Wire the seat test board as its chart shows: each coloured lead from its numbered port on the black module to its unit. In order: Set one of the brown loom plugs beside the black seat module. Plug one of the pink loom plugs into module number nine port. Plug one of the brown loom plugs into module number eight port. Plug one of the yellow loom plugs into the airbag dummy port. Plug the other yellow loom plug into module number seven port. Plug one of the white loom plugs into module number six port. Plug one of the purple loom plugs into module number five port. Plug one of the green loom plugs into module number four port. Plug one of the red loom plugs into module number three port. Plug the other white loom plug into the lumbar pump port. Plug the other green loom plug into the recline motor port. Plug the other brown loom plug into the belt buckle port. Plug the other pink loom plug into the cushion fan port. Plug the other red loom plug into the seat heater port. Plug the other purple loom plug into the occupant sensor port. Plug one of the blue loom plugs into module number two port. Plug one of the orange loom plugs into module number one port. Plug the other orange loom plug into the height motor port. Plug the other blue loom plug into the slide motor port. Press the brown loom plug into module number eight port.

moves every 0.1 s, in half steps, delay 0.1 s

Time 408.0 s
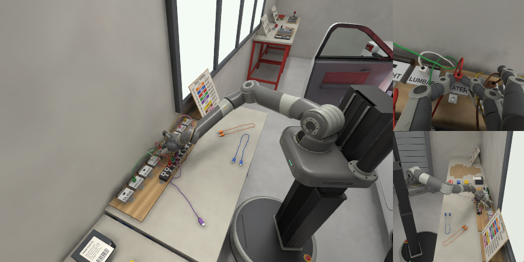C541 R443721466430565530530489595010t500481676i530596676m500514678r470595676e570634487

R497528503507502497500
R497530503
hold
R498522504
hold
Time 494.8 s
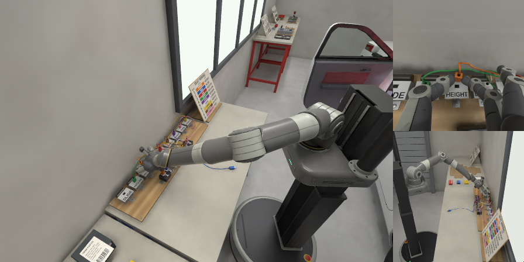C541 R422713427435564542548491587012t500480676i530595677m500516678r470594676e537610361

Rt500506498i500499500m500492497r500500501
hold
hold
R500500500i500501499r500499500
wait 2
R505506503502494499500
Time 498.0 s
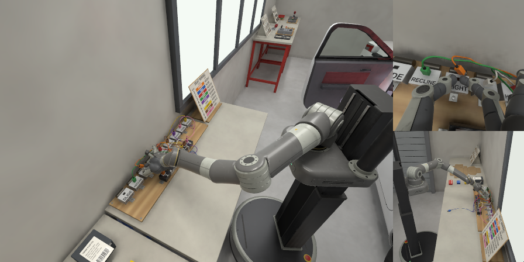C541 R427718427429563531532489594008t500483676i530624657m500514678r470624657e544631349

R518464493
R512462496
R507464499
R502472499
R502480499
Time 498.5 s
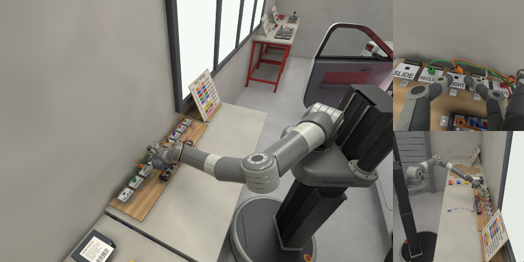C541 R431708425429563531532490594023t500476676i530624657m500522678r470624657e547623345

hold
R500496500
hold
Rr500501499
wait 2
R496508501505502496500t500495500m500505500
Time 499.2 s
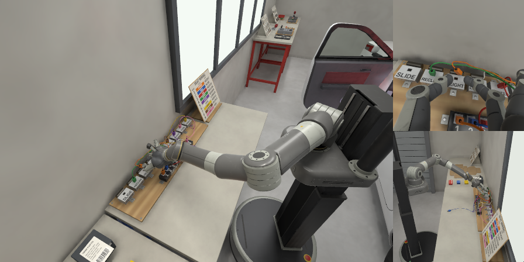C541 R431705425429563531532490594024t500475676i530624657m500522678r470625657e548620344

R490514500508506494500
R484522500511510491500
R480526501514512489500
R479520499512510493500
R479508496509508495500r500500501e459434592
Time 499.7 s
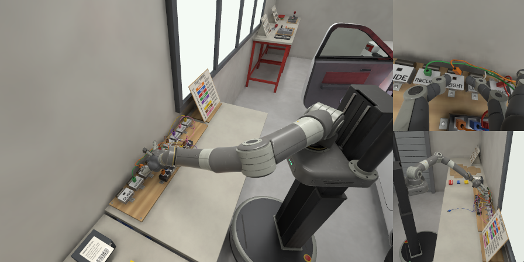C541 R428711425436565541538480590033t500471676i530624657m500527678r470625656e542610354

R487508497508508494500e466456585
R490508498508506494500e476478563
R493508501505504496500e484492544
hold
hold
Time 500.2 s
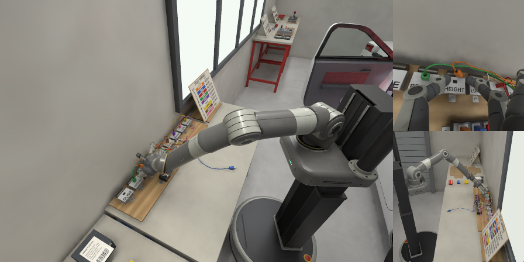C541 R424713425442564550542471586033t500471676i530624657m500527678r470625657e534601372

hold
hold
hold
R497506505502500499500
R490512510
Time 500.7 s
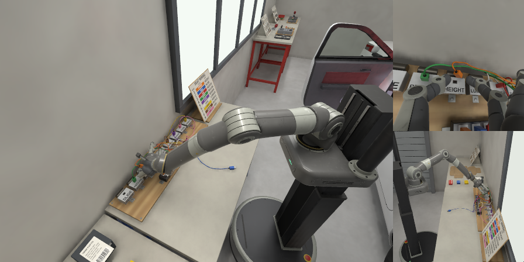C541 R424713425442564550542471586033t500471676i530624657m500527678r470625657e534600373

R484518513
R483518514
R484516513
R487516513
R489512512
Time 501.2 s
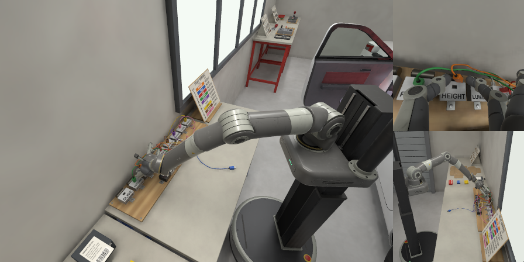C541 R420718429442564551543470586033t500471676i530624657m500527678r470625657e531606378

R491508508
hold
Rt500502499m500498499
R500498500m500499500
R501498504t500503500m500497500
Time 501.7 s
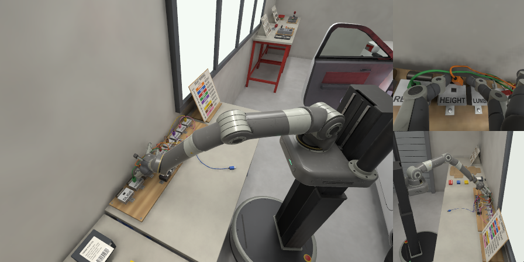C541 R418719430442564551542471586032t500471676i530624657m500526678r470625657e530608380

R503498507t500504499i500499501m500495499r500499501
R505498509t500503500i500501500m500497500r500499500
R505498509t500503499i500499500m500496499r500499501
R505498509t500507498i500496504m500490497r500495504
Rt500501500i500499500m500497500r500501500
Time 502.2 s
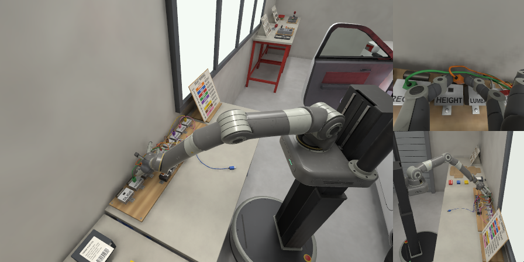C541 R419719432442564551542471586025t500475675i530625657m500522678r470624658e530607380

Rt500505499i500500499m500493498r500496504
Rt500506498i500496503m500492497r500492506
Rt500511497i500492506m500485495r500492506
Rt500511496m500484494r500492506
Rt500511497i500492506m500484494r500492505
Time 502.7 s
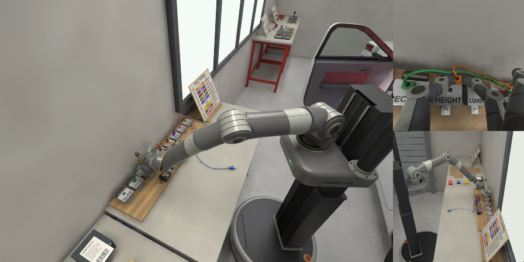C541 R420719432442564551542471586014t500479674i530616664m500517676r470615665e530607380

Ri500492505m500483493r500492505
Ri500492505r500492505
Rt500511496i500492505r500492505
Ri500492505r500492505
Ri500492505r500492504
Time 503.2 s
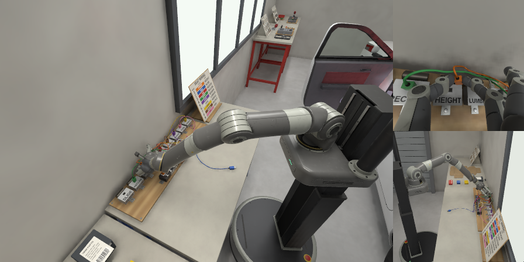C541 R420719432442564551542471586014t500480675i530605671m500516676r470604672e530607380

Ri500492504r500493503
hold
Rr500496502
Ri500497501r500498501
R500500500498500501500
R499496498495502504500
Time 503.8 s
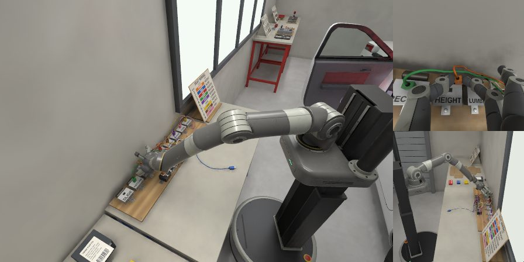C541 R420719432442564550542471586014t500480675i530595676m500516676r470595676e530607380

R499492496492502506500
R498486491489502509500
R498486488488504510500
R500490487489506512500
R501496486489506512500
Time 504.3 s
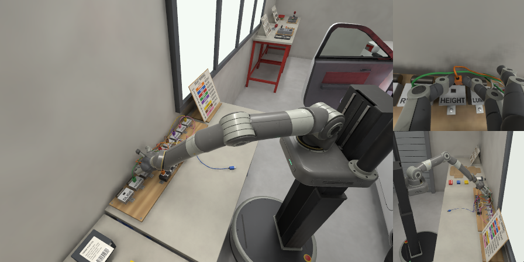C541 R419716431439564547546481587014t500480675i530594676m500516676r470595676e531606376

R502498483489504512500
R501498482489504509500
R500498487492502506500
R498496494495502507500
hold
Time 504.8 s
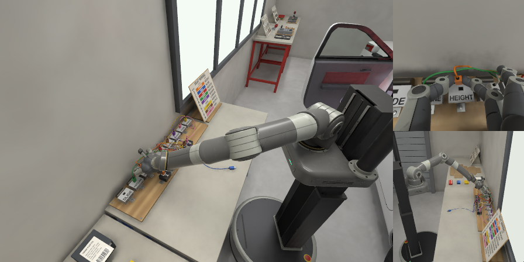C541 R419716426435563543551495586014t500480675i530594676m500516676r470595676e535612364

hold
R501500502
hold
hold
R507506499502498499500
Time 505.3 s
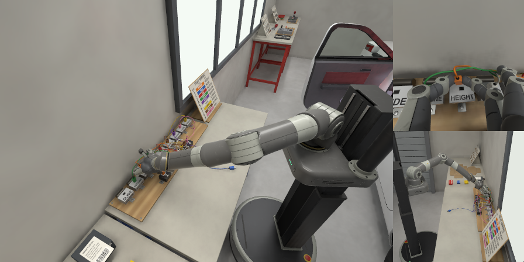C541 R419715426434562543551496586014t500480675i530594676m500516676r470595676e536614362

R513510500503498497500
R513510500504500499500
R510510502504500499500
R507510502
R503506500
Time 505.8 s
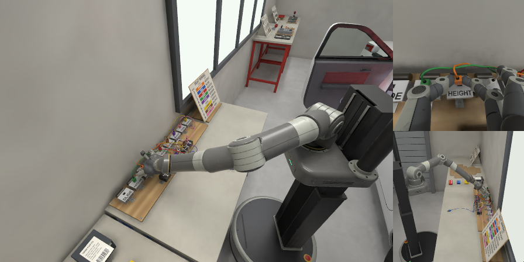C541 R422718426435562544551492586014t500480675i530594676m500516676r470595676e538617358

R500506500
hold
R500504500
R500504497
R500504497
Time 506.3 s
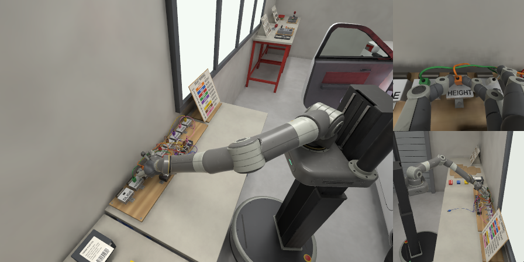C541 R422719426435562544550492586014t500480675i530594676m500516676r470595676e538619358

R500506500
hold
hold
hold
R501504502
R503506503
